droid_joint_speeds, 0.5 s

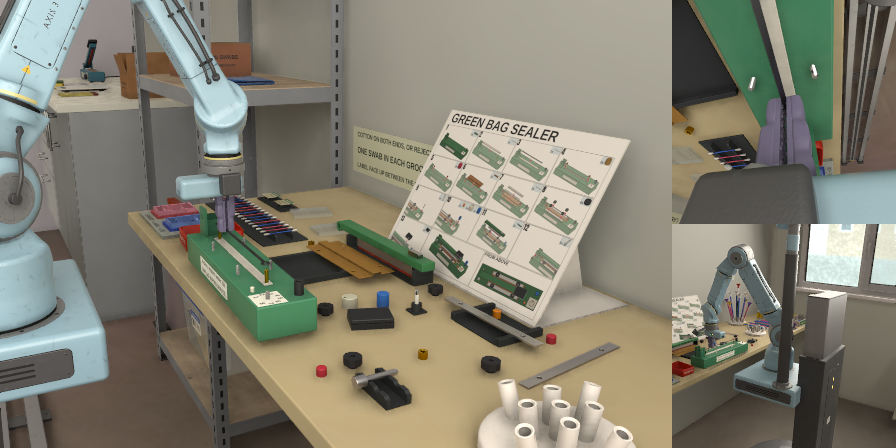R joints -34 25 -25 131 14 31 75, 419 90 97, 0 0 -100, -100 2 0, 3. Torso joints 457. Base. Camera 79 -977 417, 44 85 -28, 89 -46 0

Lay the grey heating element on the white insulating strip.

[0.05, 0.02, 0.05, 0.01, 0.05, -0.03, -0.06, 1.00, 0.000, 0.000, 0.000, 0.000]
